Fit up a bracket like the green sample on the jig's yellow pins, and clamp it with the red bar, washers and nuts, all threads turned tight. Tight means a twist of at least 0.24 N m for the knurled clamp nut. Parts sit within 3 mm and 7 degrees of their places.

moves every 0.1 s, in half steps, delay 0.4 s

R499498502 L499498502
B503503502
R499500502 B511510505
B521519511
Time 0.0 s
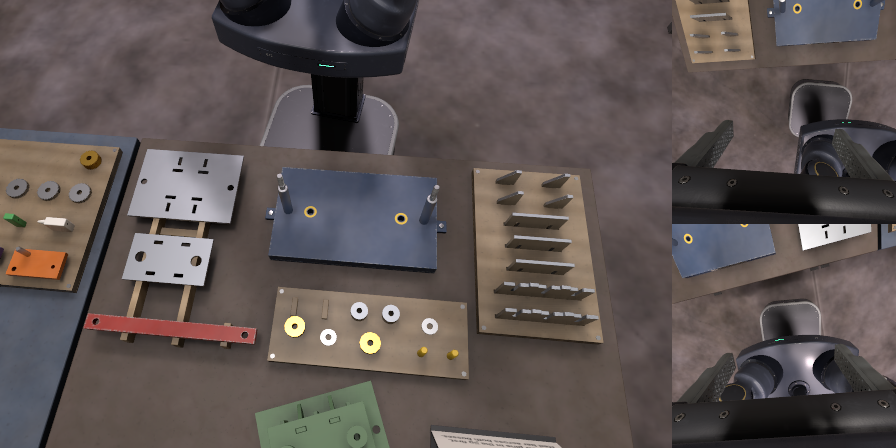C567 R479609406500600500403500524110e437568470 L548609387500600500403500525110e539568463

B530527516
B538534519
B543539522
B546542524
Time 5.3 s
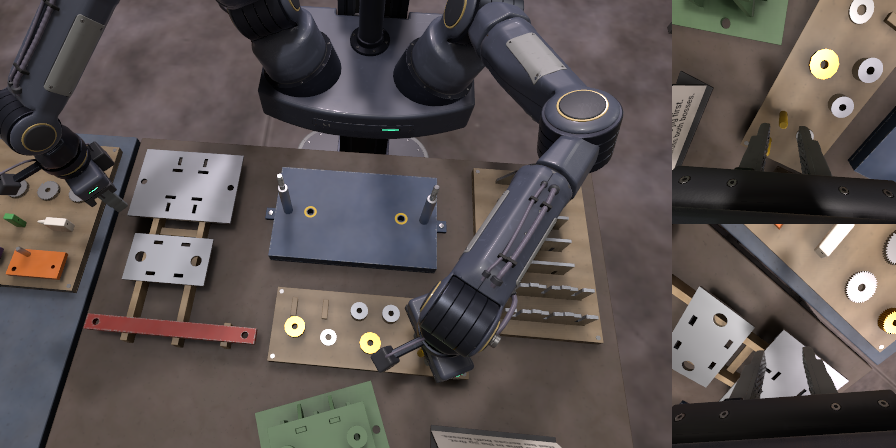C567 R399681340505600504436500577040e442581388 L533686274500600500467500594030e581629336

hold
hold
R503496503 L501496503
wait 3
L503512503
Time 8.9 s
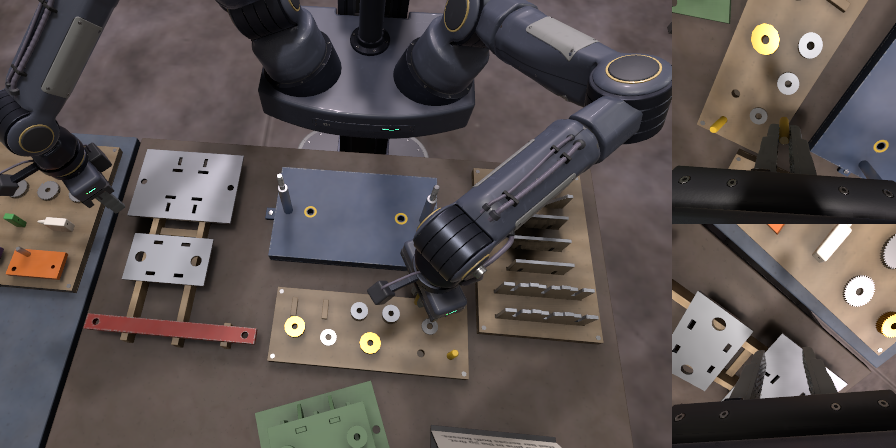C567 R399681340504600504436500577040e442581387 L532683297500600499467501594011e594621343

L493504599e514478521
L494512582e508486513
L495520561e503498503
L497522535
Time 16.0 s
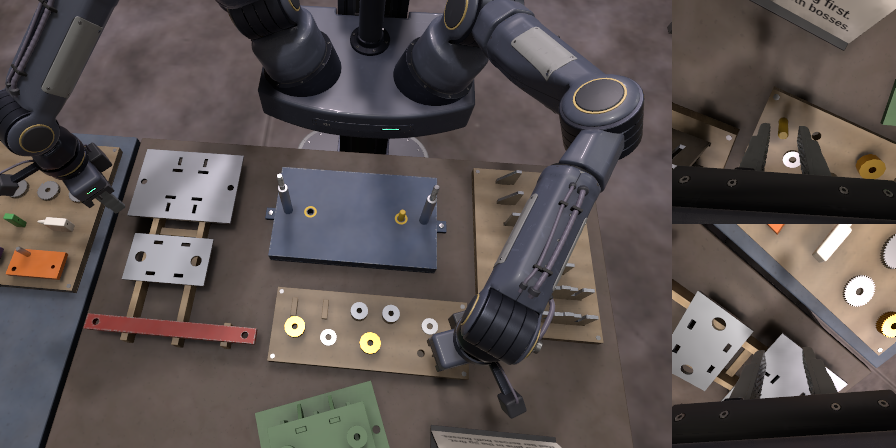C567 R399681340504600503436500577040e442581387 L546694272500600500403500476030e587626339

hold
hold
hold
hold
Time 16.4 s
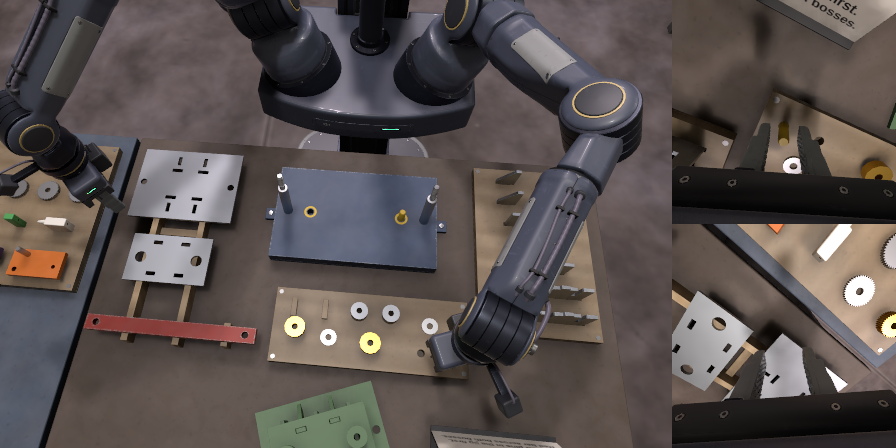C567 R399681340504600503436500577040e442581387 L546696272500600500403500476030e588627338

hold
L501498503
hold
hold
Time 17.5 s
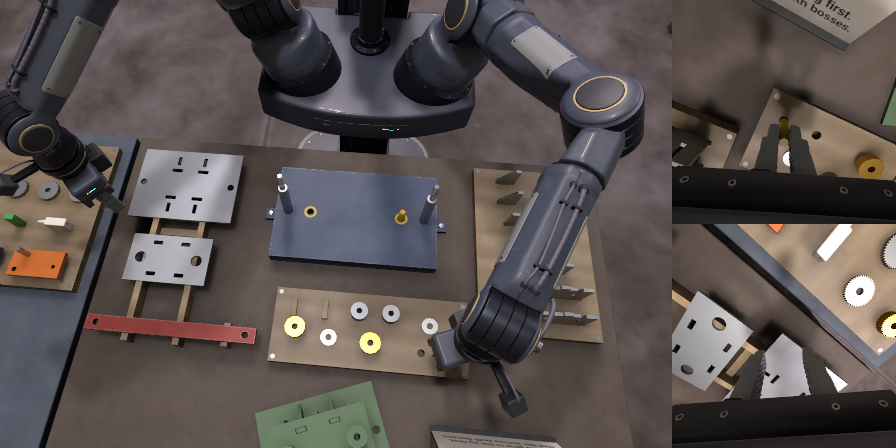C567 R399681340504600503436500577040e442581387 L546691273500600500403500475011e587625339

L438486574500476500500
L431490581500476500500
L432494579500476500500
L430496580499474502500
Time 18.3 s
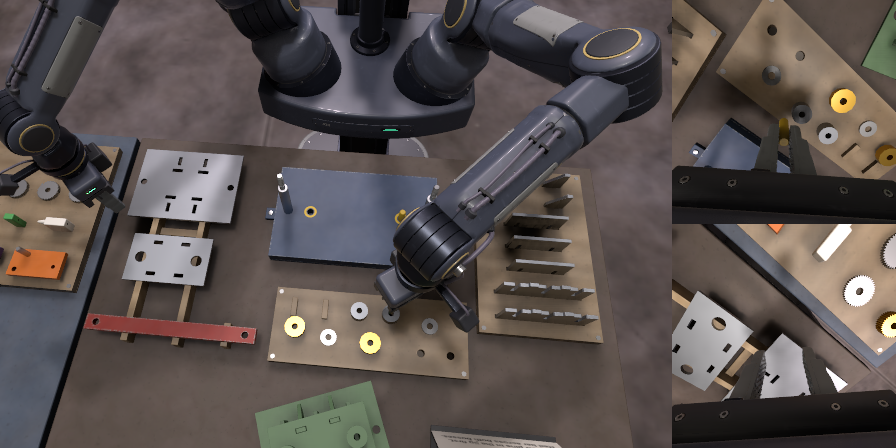C567 R399681340504600503436500577040e442581387 L525683296501600499414500450011e586612345

L431496581500474500500e458482505
L432496579499476502500
L433496577499476502500
L436500574500476500500
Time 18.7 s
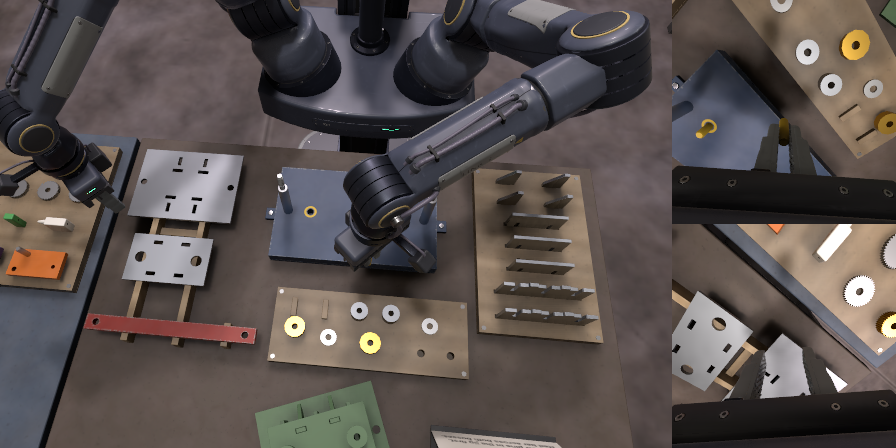C567 R399681340504600503436500577040e442581387 L510682313500600500424500434011e580607346

L442506569502478501500
L455514555502482501500e460502500
L468520540500486500500e470508496
L482522522499492502500
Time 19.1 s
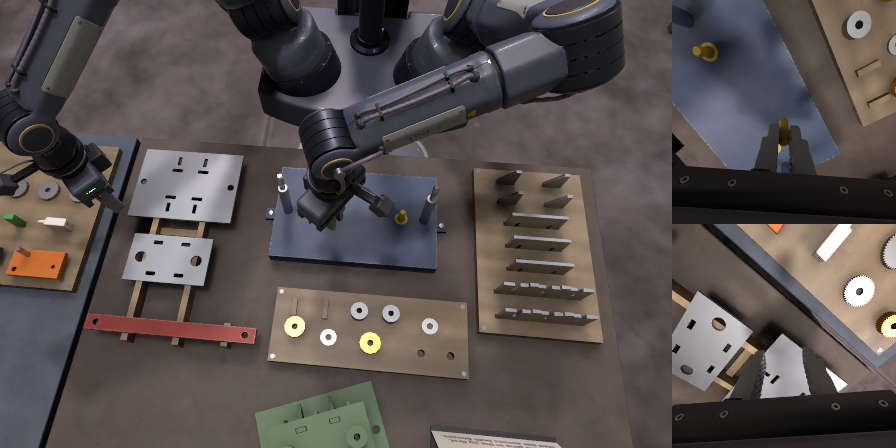C567 R399681340504600503436500577040e442581387 L494681331500600499440500420011e567602349

L494520511499496502500
hold
hold
L502498501
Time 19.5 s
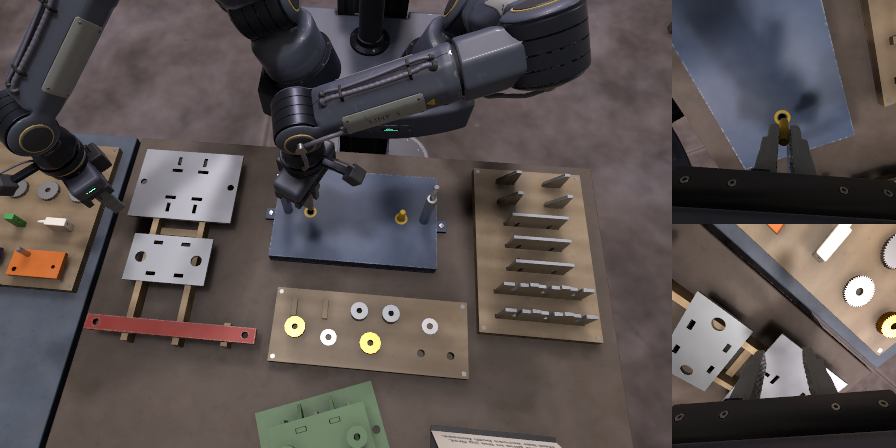C567 R399681340504600503436500577040e442581387 L486685340500600500448500415011e561602349

hold
L502500501
L502510501
L504520501
L504522501
L504518501
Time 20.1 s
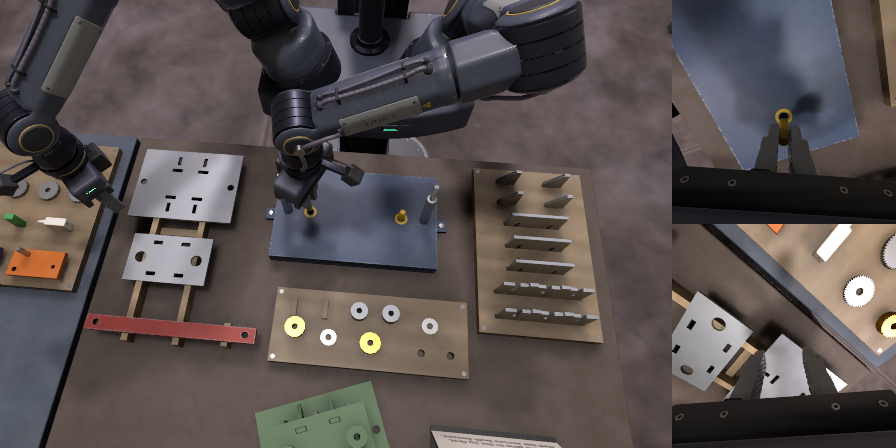C567 R399681340504600503436500577040e442581387 L486687340500600500449500414011e560603348

L502510501
hold
hold
hold
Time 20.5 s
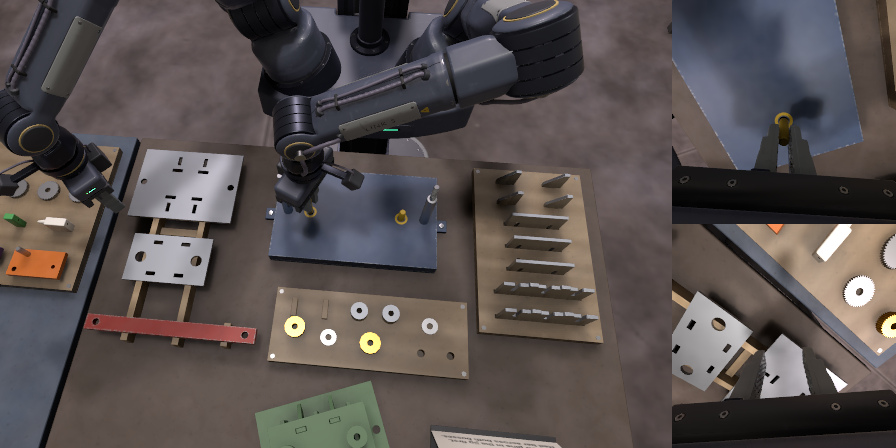C567 R399681340504600503436500577040e442581387 L486691340500600500449500414011e559604347

L501506503
L501514503
L502518501
L502514501
hold
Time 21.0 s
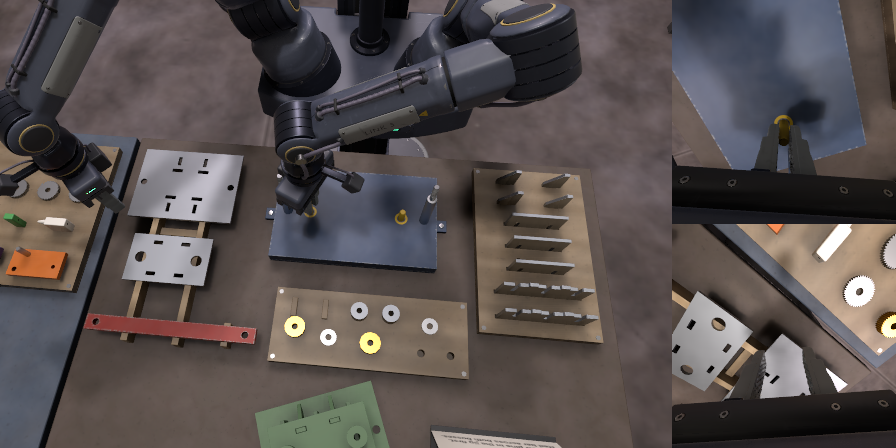C567 R399681340504600503436500577040e442581387 L486692340500600500449500414011e559604347

L501502503
hold
hold
L502502501500500500515
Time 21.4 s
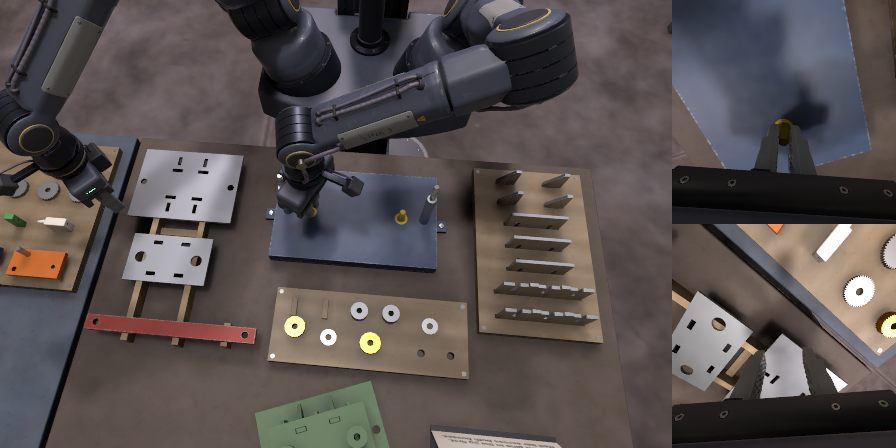C567 R399681340504600503436500577040e442581387 L486695340500600500449500414011e558606346

hold
hold
hold
hold
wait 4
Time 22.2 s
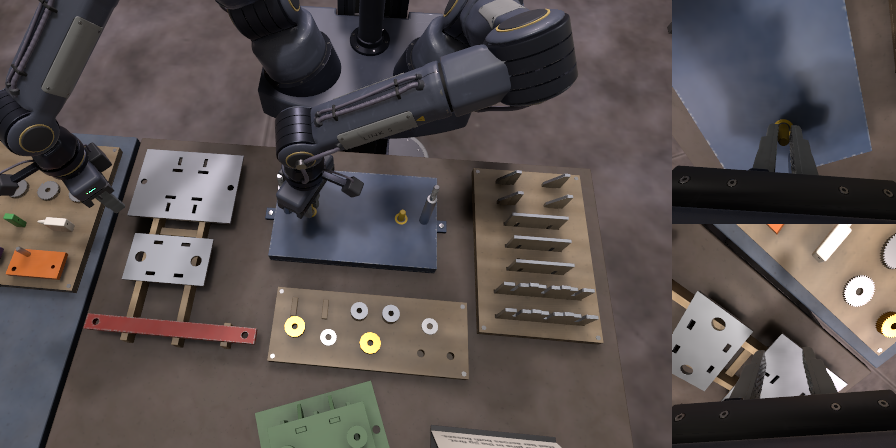C567 R399681340504600503436500577040e442581387 L486696340500600500449500414020e558606346

hold
L503478503e506498500
L503456503500502500514
L502442501500512500500
L501440503500526500500
L501436503498534499500
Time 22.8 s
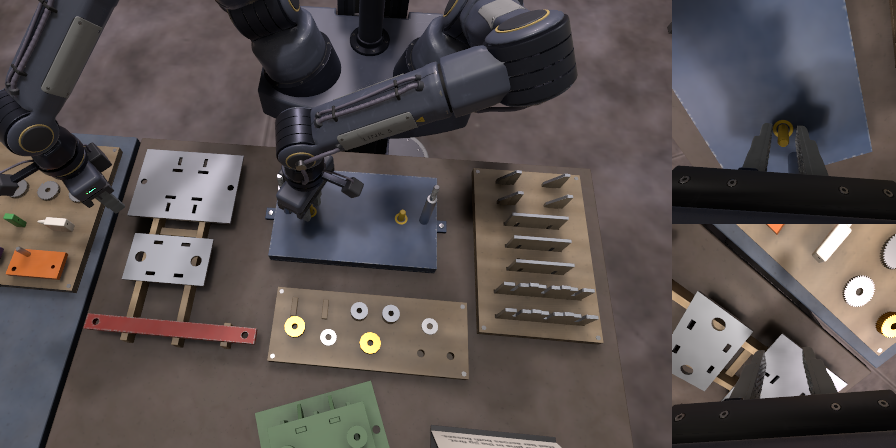C567 R399681340504600503436500577040e442581387 L486696340500600500449500414026e558606346

L502438501498536499500e512490508
L500436500498536499500e511492506
L502440501500536500500
L501440503500538500500
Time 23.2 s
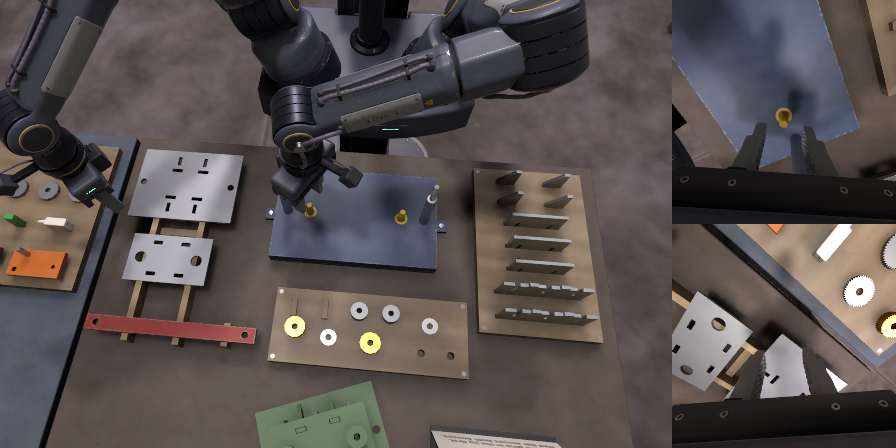C567 R399681340504600503436500577040e442581387 L486682340500600499436500423040e561601349

L501438503498538499500
L499438504498536499500
L498440508498536499500e499494504
L489452513500534500500
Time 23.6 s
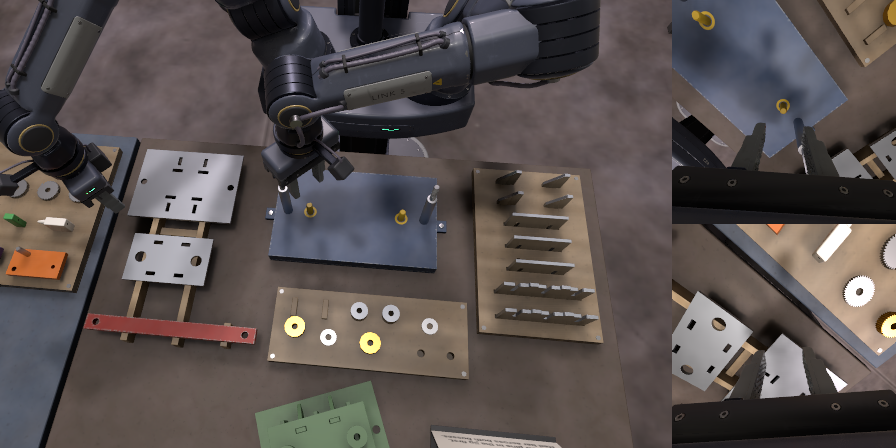C567 R399681340504600503436500577040e442581387 L486669340500600499417499444040e563599351

L481470519500530500500
L472496527498530499500
L466518533498534499500
L463532534498536499500
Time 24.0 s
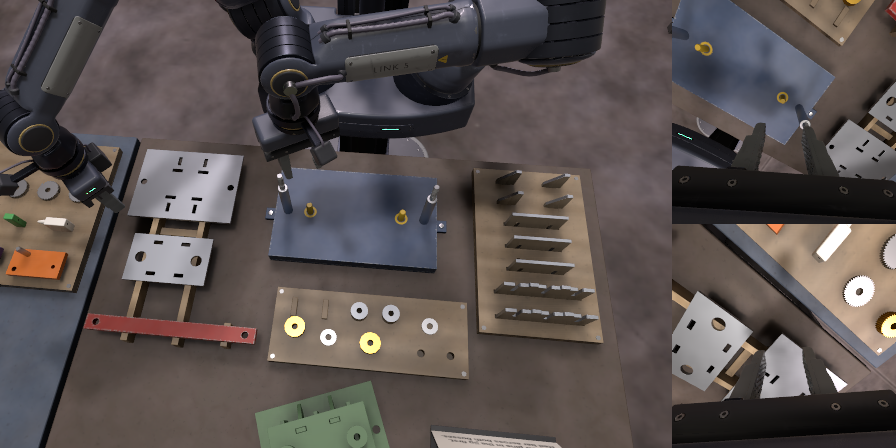C567 R399681340504600503436500577040e442581387 L485658341500600498406499465040e564597352

L464536532499538502500
L467536531499536502500e469526486
L469538532498536499500e465528486
L466538533498538499500e461528489
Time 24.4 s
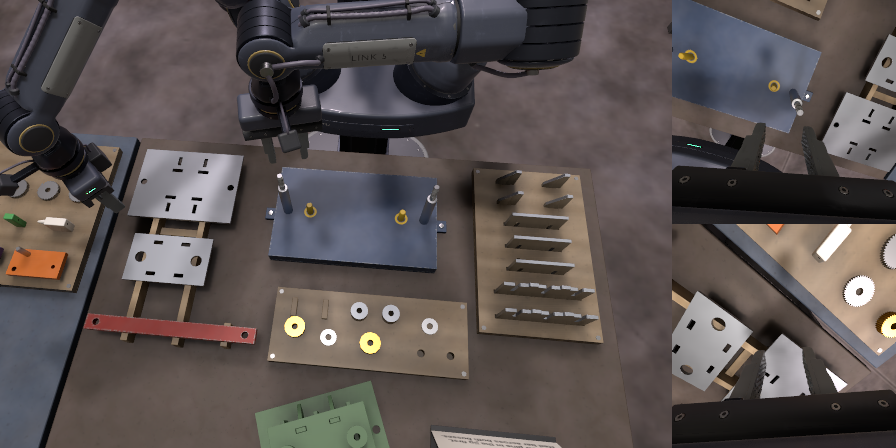C567 R399681340504600503436500577040e442581387 L479658347499600497401499489040e559598352

L466536533499538502500
L466538533499538502500
L466536533498536499500
L466538533498536499500
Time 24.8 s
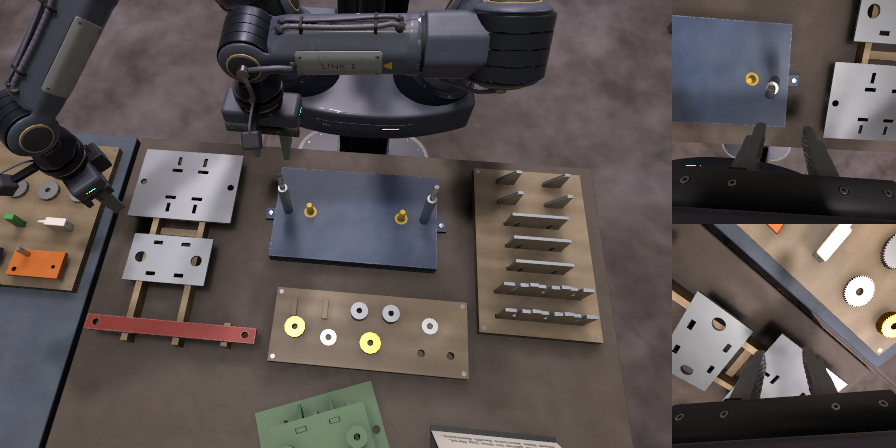C567 R399681340504600503436500577040e442581387 L471667353499600497401499516040e551603349

L466538533499536502500
L467538531499538502500e461532496
L469536532497536501500e460532500
L466536533498536499500e459530503
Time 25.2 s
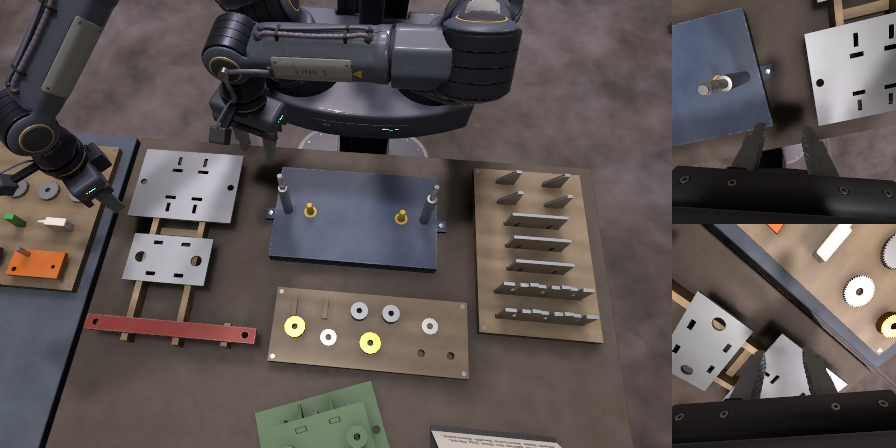C567 R399681340504600503436500577040e442581387 L463675360498600497409500542040e543608349

L470532528498532499500e463526505
L479524520499524502500
L487516515499516502500
L495508509500510500500
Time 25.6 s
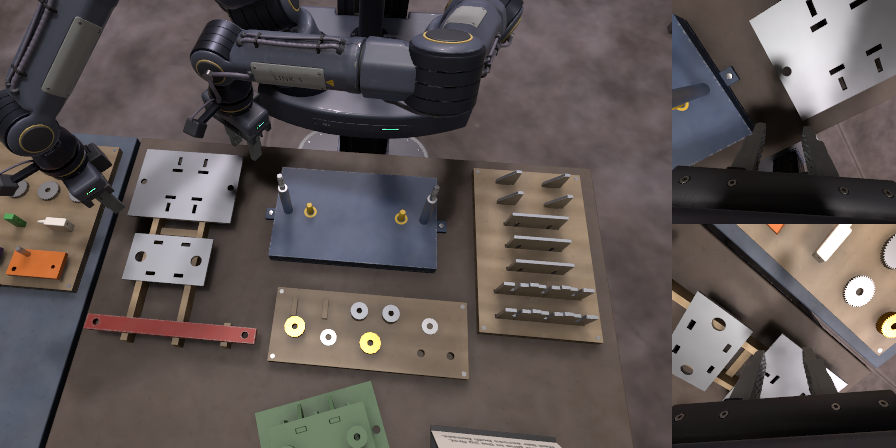C567 R399681340504600503436500577040e442581387 L456683367497600496425500566040e534614348

hold
hold
hold
R504514501 L504514501
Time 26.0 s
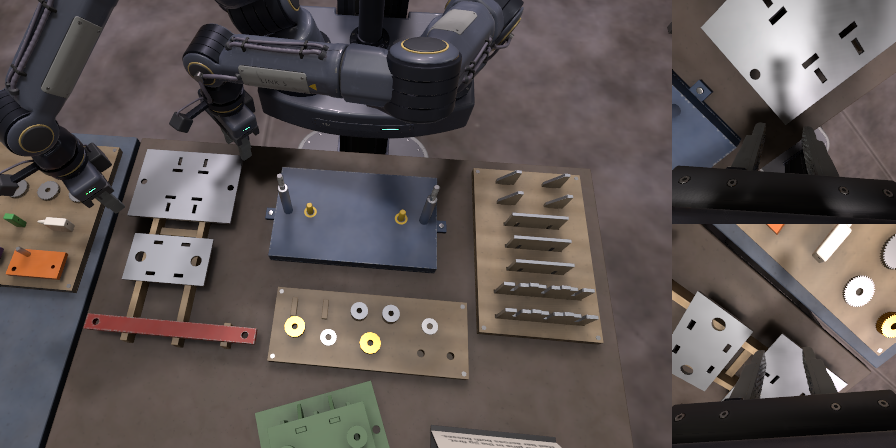C567 R399681340504600503436500577040e442581387 L451688370496600497436500577040e528618349

R504534501 L504530501
R503548503 L504540501
R501550503 L501540503499498502500
R503550503 L497530501
R504546501 L497518497
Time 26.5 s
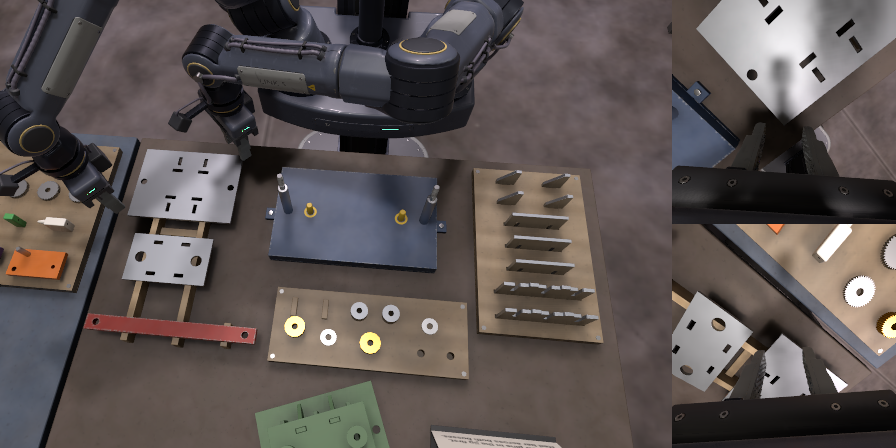C567 R399684340504600504436500577040e441582386 L451691371496600497437500578040e527619349

R505530504 L493506496e494514498
R509518505 L491500495
R512508508 L489498494
R513502506 L488498492
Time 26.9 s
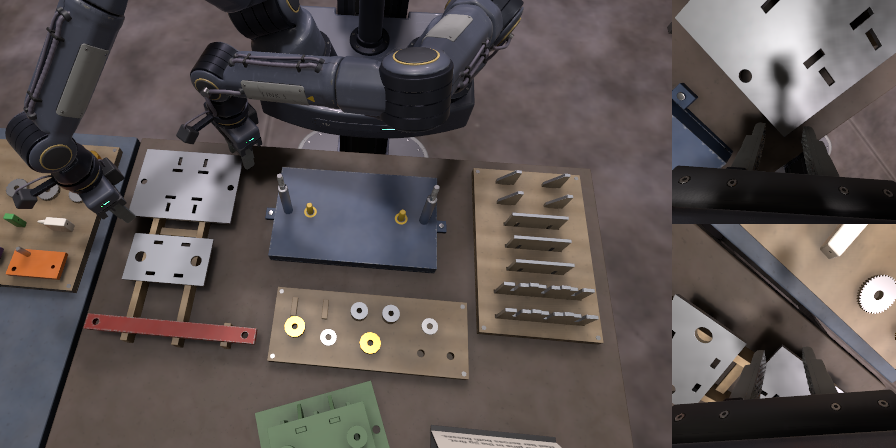C567 R399695340504600504436500577040e439586381 L451698370495600496436500577040e526622349

R516500509 L490498492
R521500513
hold
R521500513504502495497
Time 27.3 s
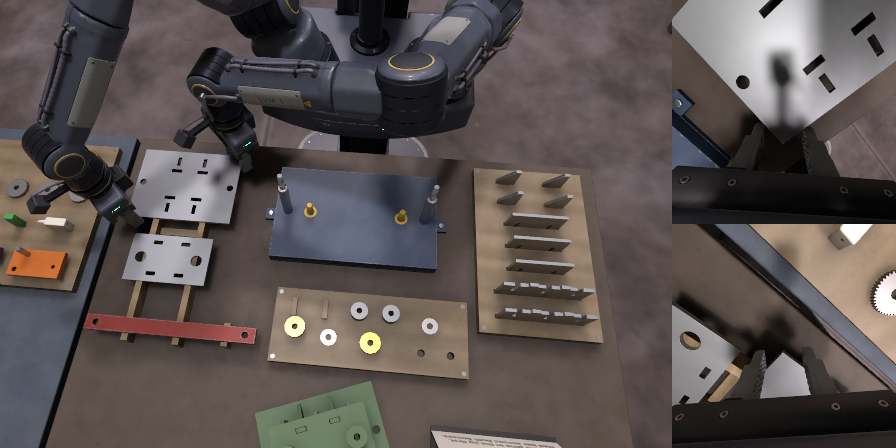C567 R400699341504600503436500577040e439587380 L450699370496600497436500577041e525624349

hold
hold
hold
hold
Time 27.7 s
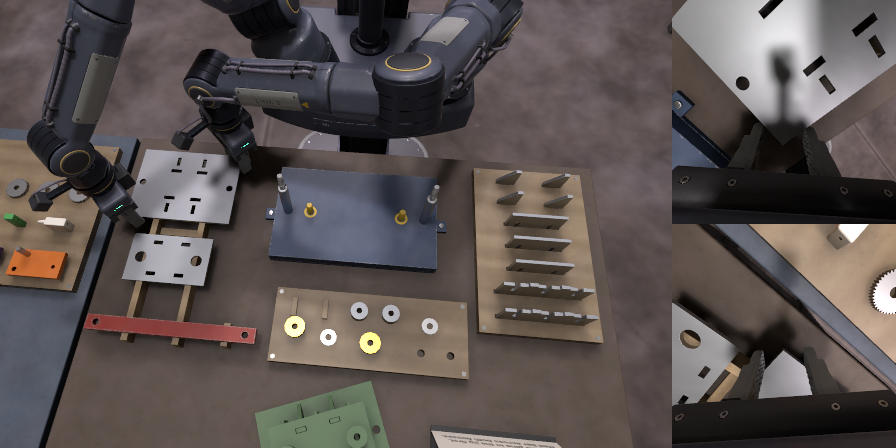C567 R400699341502600502436500577043e440586381 L449699369498600498436500577043e524624349

hold
R522484511 L489482494
R522466511 L489464494
R520442511 L489438494496500507507
R520424511 L489418494496502507506e510468508
R520408511 L490400492e511462512
R521396507 L490388492498500508500e514456515
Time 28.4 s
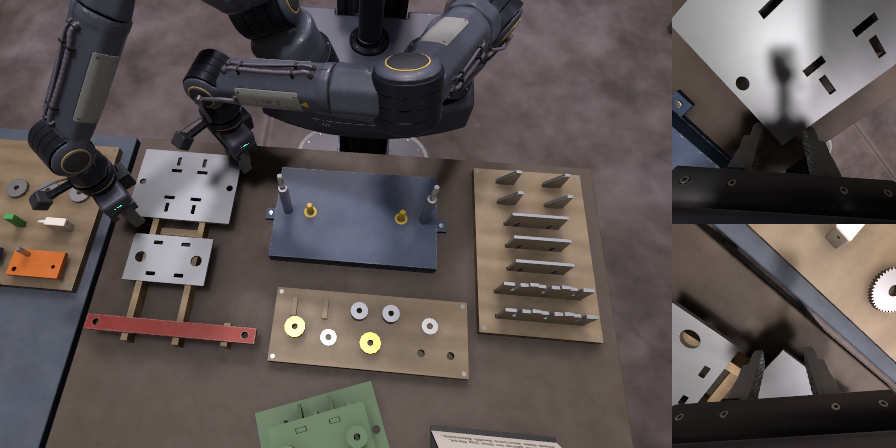C567 R401698341501600502437500578043e441586382 L450698369498600498436501577043e524624349

R532392506 L502384492e522452516
R549394504 L519388487e535452509
R575410497 L546402481e558454498
R597432492 L568424478e577460489
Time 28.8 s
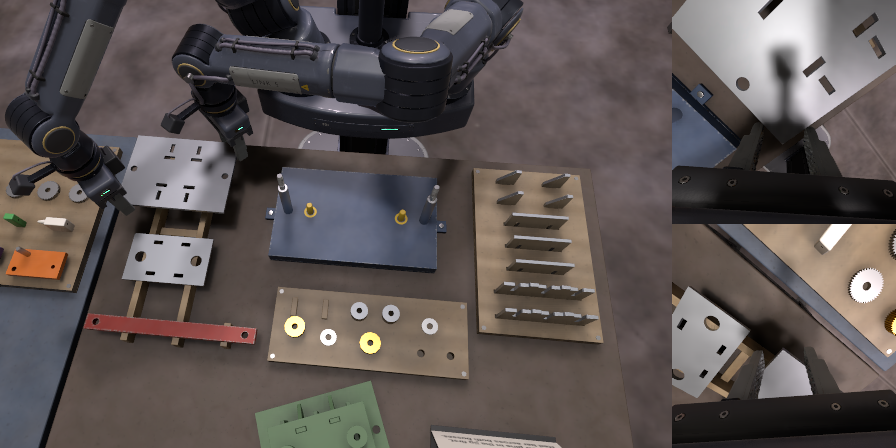C567 R401683341501600501437500578043e443580389 L450684369499600498437501577044e526617351

R615458489 L587452474e595468485
R622478487 L593474474e604476484
R626488487 L597486473e607482487
R626494487 L597490473e609486494
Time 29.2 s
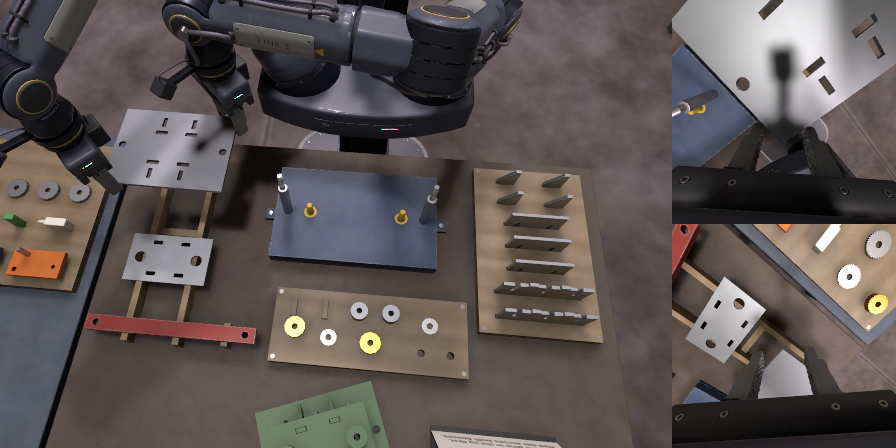C567 R407663340501600502437499578044e447574400 L456663368499600498436501577044e534608352

R626496487 L597490475e611490503
R626494487 L597490475e613492510
R629494485502498492500 L599490474e614494518
R631494486 L601490474e615496527
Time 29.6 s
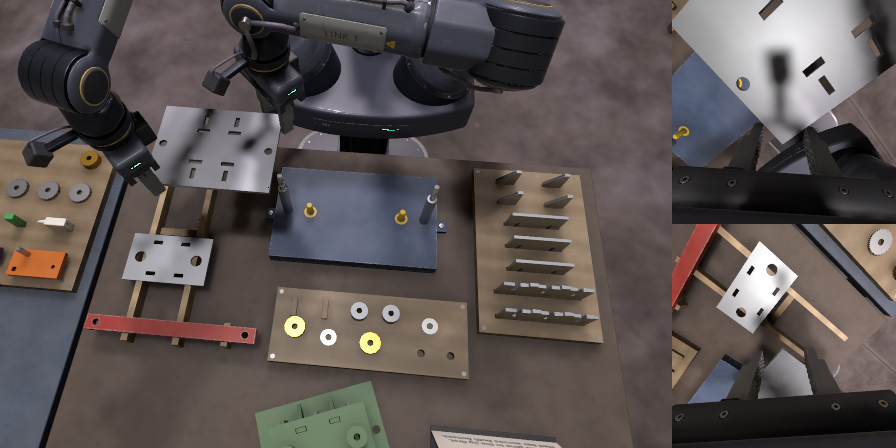C567 R429657335501600502437499578044e452572405 L478658364498600498436500577044e555602349

R628494487 L599492474e613500535
R624494488 L595494474e608504542
R622500487 L592500475e601510546
R615514489 L585512477e593518543
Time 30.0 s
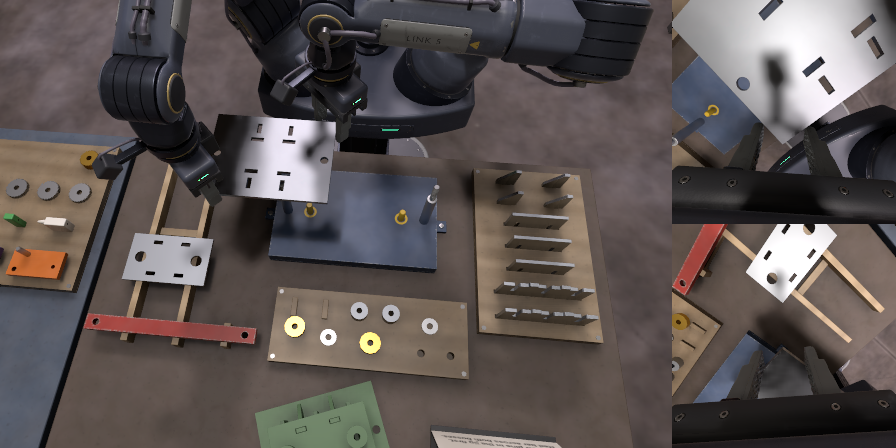C567 R451658331501600502437499578044e459571403 L500658359498600498436500577044e579601350

R581540497 L552538483e558524521
R547566503 L518564489e528530497
R525582506 L496578494e510532482
R516582508 L487578496e500534475
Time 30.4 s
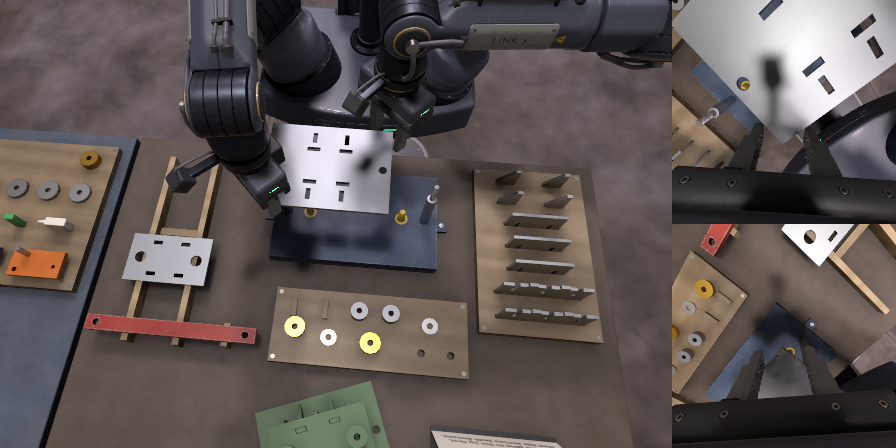C567 R474658326502600502437500578044e469572399 L523659354498600498436500577044e603602359

R516572509 L487570496e497532476
R515560511 L487556496e497528478
R515542511 L486538498e497522484
R516526509 L484522497
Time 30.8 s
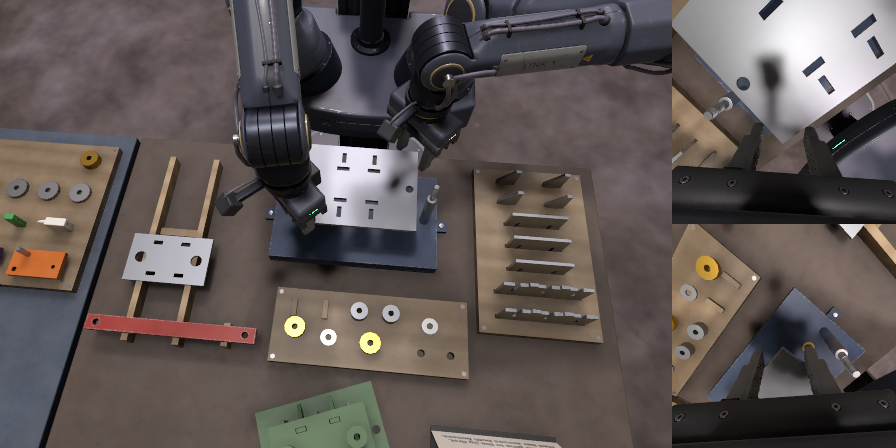C567 R483672324502600502437500578044e476576392 L532672352498600498436500577044e611608360

R516510509 L485508495
hold
hold
L499500502
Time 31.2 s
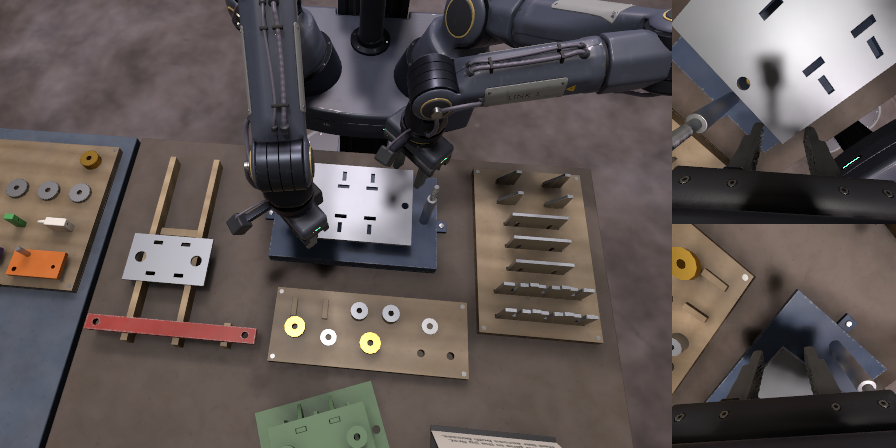C567 R483686324502600502437500578044e479579386 L532686352498600498436500577044e610613355

hold
hold
R492502499501500498500 L503500503498500493500
R485506495499500496500 L510500508497502484500
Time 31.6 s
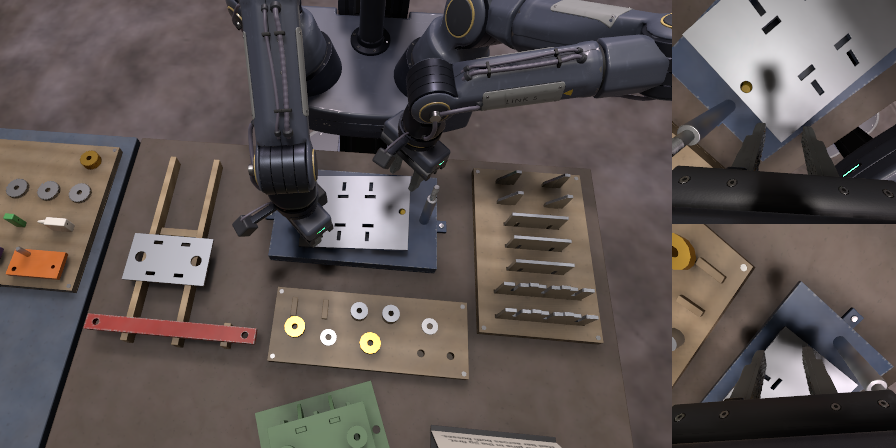C567 R485687325504600503437500578039e479580385 L530688351495600497436499577040e610615354

R479516493500502494500 L514504509498502480500
R481524494500502494500 L513508511498502480500
R487532496499500496500 L510510508499502485500
R494534500 L505510504
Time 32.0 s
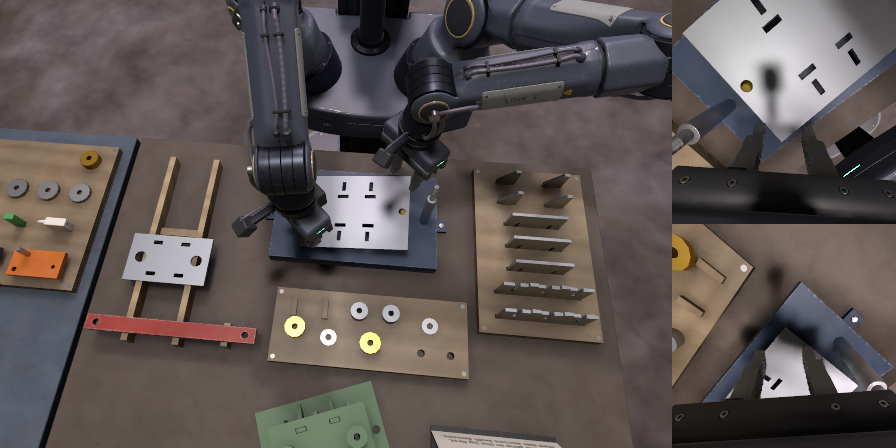C567 R485688325505600503437500578039e478580384 L531688352497600496436501577040e609614354

R499530504 L501510503
R501522503 L499508504
R503510503 L496504501
R507502504 L492502498
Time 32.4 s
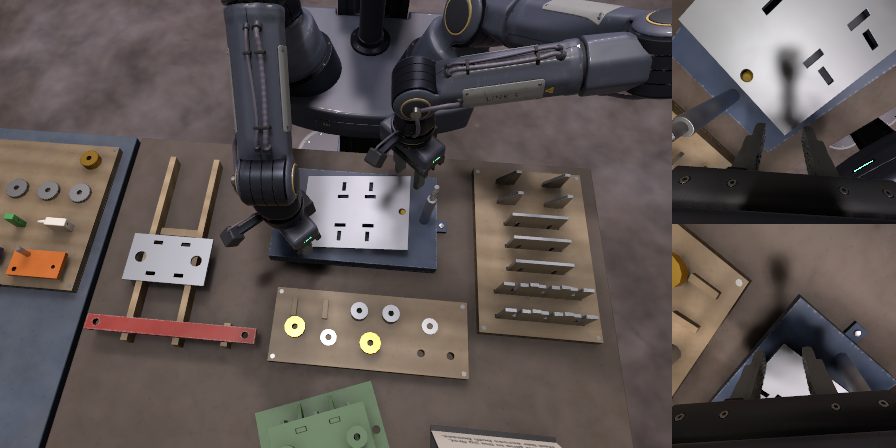C567 R481693323509600503437503578039e475582380 L534689353510599495439511578040e603611352

R508500507 L490500497
R510498509 L489500496
R510498508 L489500494
R512498508501500498500 L487500494e492510491
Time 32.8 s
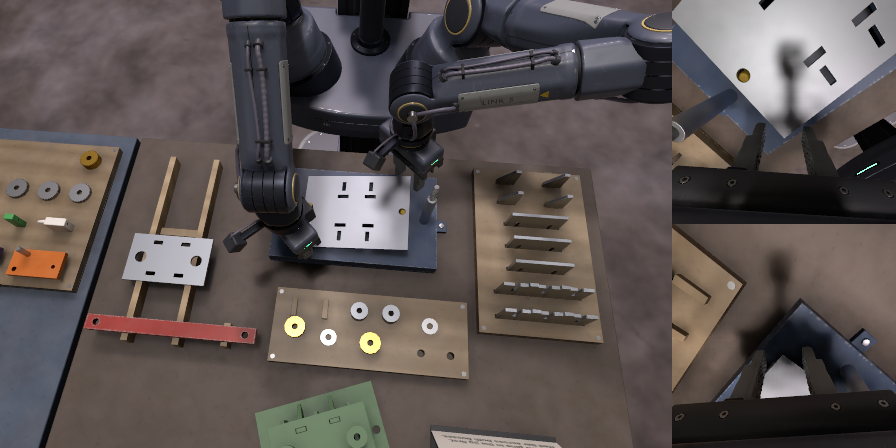C567 R482698323509600503437503578039e475584377 L534691353511599495439511578040e602612351

Le494510492
R512498508
hold
hold
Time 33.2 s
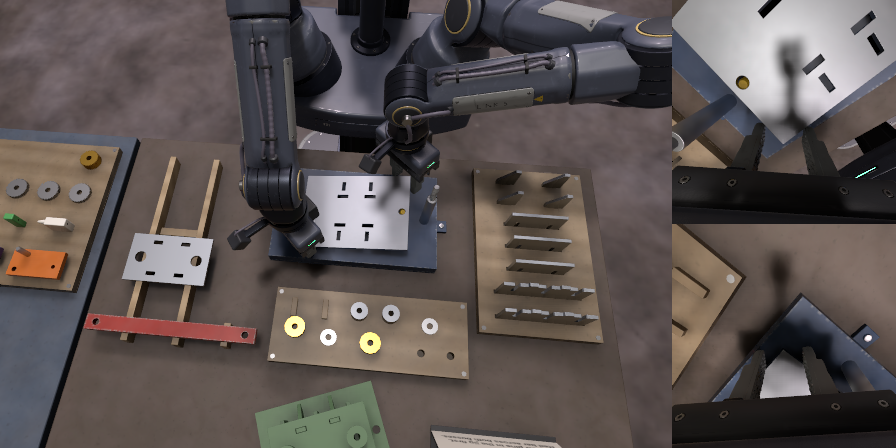C567 R483698324508600502437503578041e476584378 L532692352512599495439511578041e600612350

R512494508503500499500 L489498496498500508500
R512488508504498501500 L488496498499500510500
R514484509503498503500 L490496499498498512500
R515482507503498505500 L490496499498498512500
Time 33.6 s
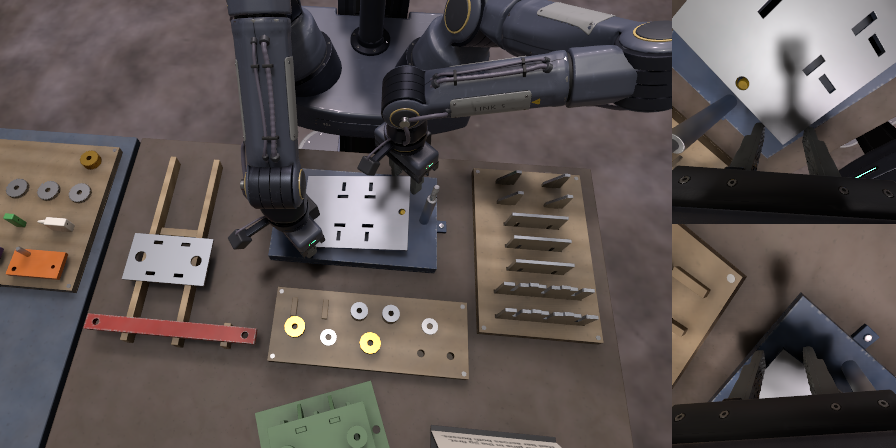C567 R483698324508600502437503578041e477584378 L532692352513599496438511578042e600613349

R508486509504498506500 L492498499498500512500
R500492506 L492500499499500510500
R497496501502500501500
hold
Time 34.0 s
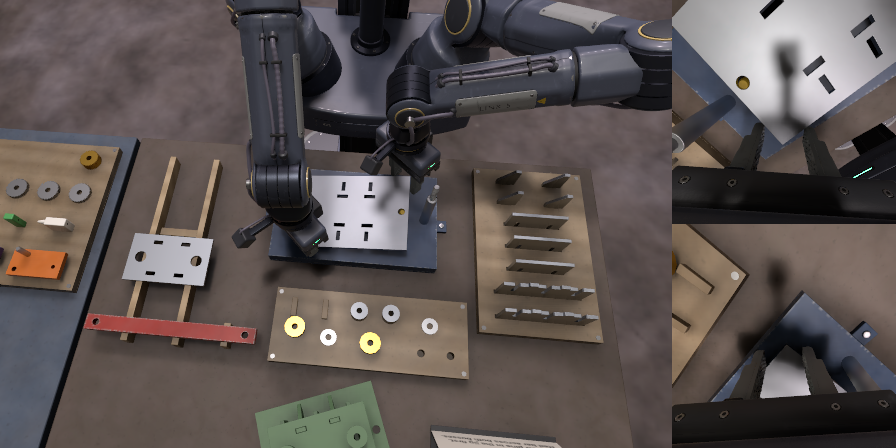C567 R484696324504600502437501577040e479583379 L532692352509600496437509577042e602613350

hold
L497498501500500500500
hold
hold
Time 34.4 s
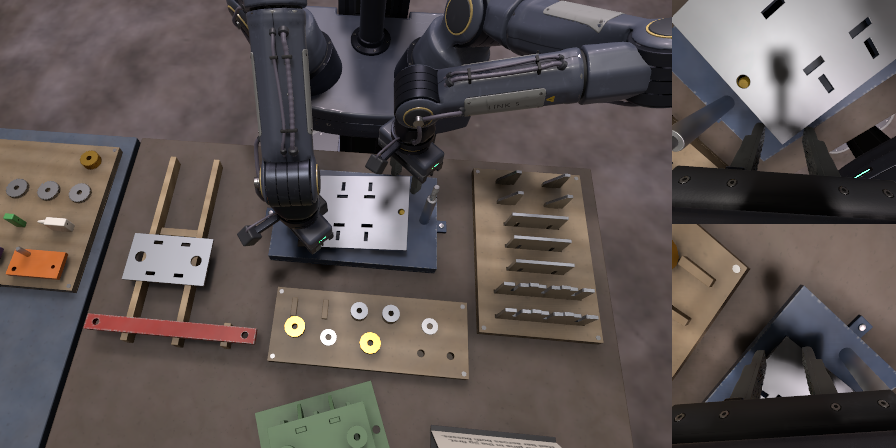C567 R485695325502600504436498577039e481583380 L532692352505600496436506577041e604614351

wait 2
R486502498499500497500
R475506494497502495500
R477510494497502495500
R490512499499500496500
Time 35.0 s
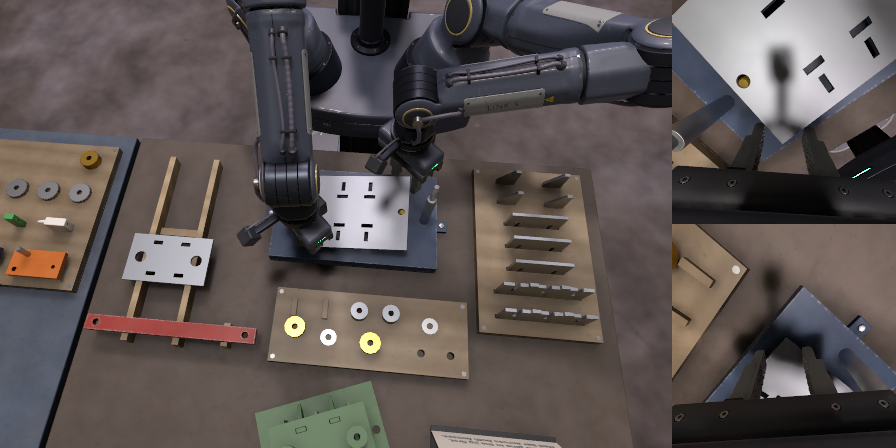C567 R485695325502600504436498577039e481583380 L532692352506600497436506577041e604614351

R497512501
R501508503
R505504504
R508500507
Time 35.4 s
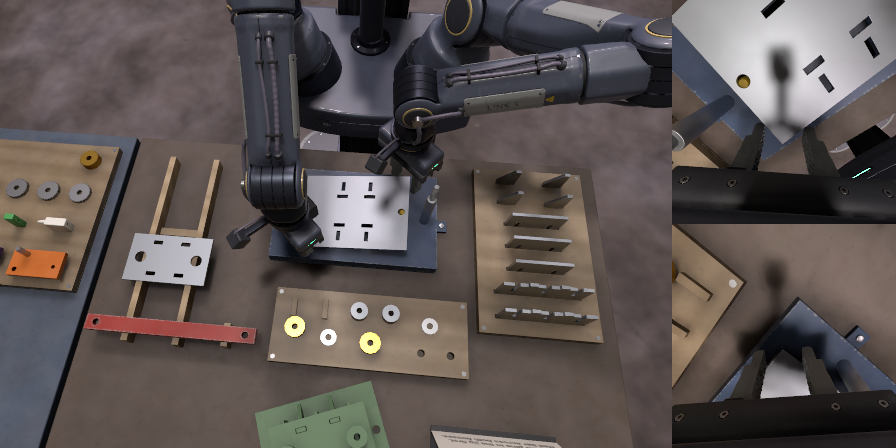C567 R481696324505600503437500577039e478583379 L532692352506600497436506577041e604614351

R513498506 L496500501
R513498504 L494500500499502504500
R515498505 L492500499498502506500
R515498507 L490500499
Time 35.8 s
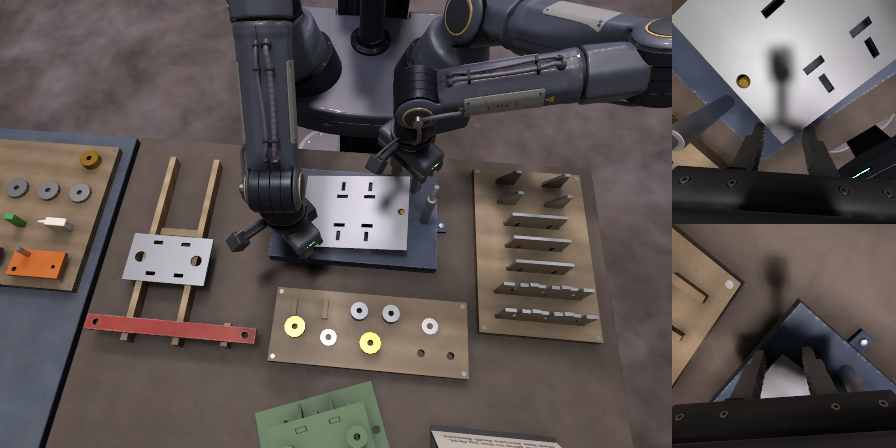C567 R482698324506600503437501577039e478584378 L532692352505600497436506577041e604614351

R515498507
L489498496498502506500
hold
hold
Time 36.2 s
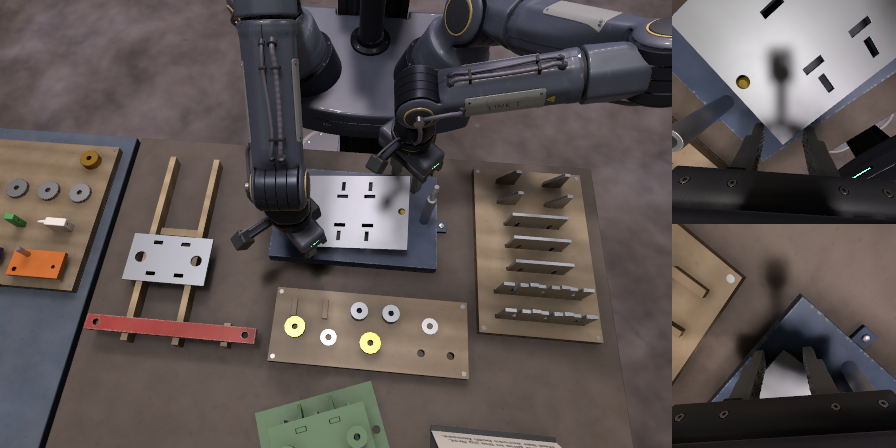C567 R483698324505600503437501577041e479584378 L532692353505600497437506577041e605614351

L488500498
hold
L490504499
L490506499498502508500
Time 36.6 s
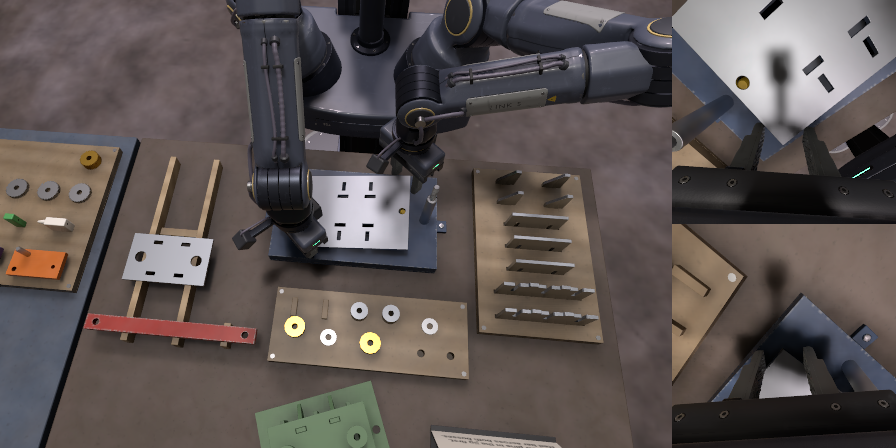C567 R483698324504600503436501577041e479584378 L532692353504600497437505577042e605614352

L490508499
L490510499
L490510499500500506500
L490512497499500508500
R510500508 L490510497
R510500508501500498500 L490510499498502506500
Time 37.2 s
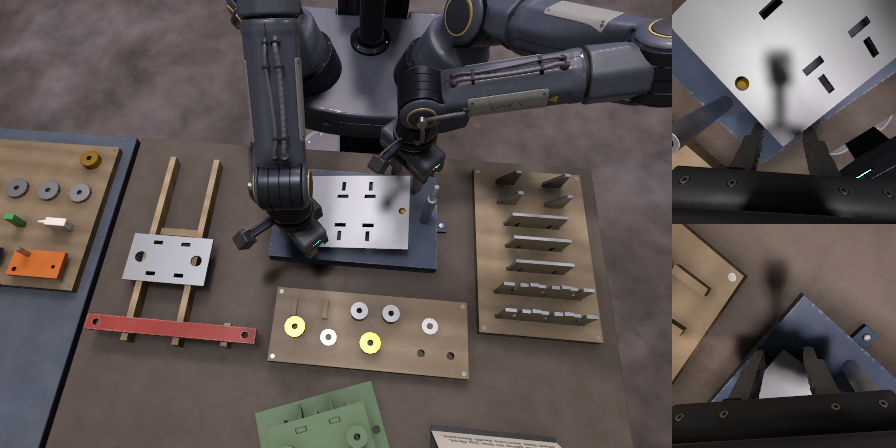C567 R483698324504600503436501577042e479584378 L532693353503600496437505577042e606614352

hold
hold
hold
R498498499503500497510 L504500506499502504510
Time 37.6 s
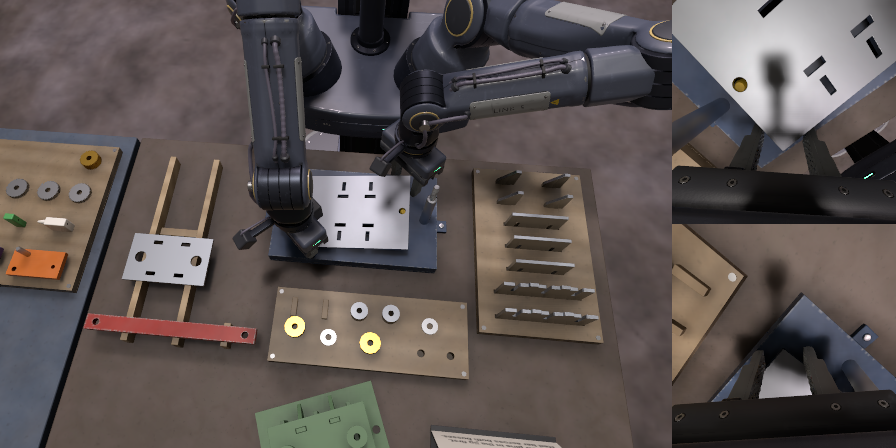C567 R483698324504600502436501577042e479584378 L532695353501600496436503577042e607616352

R490494492504498495518 L515494513499498504518e522498516
R489484484502488494500 L516476522496486501500e516480522
R499474479501478492500 L504458527494474498500
R511476480501470492500 L486464525492468498500
